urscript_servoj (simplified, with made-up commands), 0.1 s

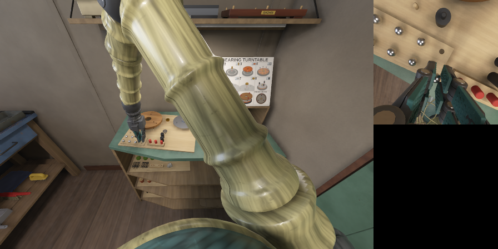R joints 139 -13 7 101 9 -37 31, 744 -52 65, 0 1 -100, -42 -91 -1, 11. Torso joints 634. Camera 126 -39 614, 69 -36 -63, -46 -89 0
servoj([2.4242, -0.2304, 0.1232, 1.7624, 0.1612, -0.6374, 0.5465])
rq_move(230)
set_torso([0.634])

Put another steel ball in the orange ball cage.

servoj([2.4697, -0.2025, 0.1155, 1.8037, 0.1515, -0.6487, 0.5271])
rq_move(255)
